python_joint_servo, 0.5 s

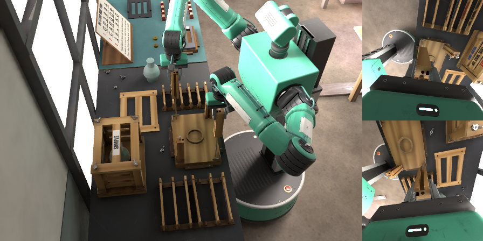R joints 141 28 -118 105 -48 81 -12, 493 -101 322, 0 -1 -100, 97 -26 0, 31. L joints 127 46 -92 122 125 -97 -27, 401 171 323, 0 0 -100, 97 -26 0, 31. Torso joints 544. Base. Camera 863 1022 1472, -21 -60 -77, -94 35 -2
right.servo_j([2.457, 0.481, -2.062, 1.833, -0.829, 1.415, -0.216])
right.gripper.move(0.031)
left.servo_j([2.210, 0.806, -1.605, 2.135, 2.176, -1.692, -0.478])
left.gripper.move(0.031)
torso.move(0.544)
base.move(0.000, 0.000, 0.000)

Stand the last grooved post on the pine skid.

right.servo_j([2.384, 0.473, -2.136, 1.933, -0.925, 1.260, -0.164])
right.gripper.move(0.000)
left.servo_j([2.117, 0.830, -1.692, 2.244, 2.036, -1.570, -0.444])
left.gripper.move(0.000)
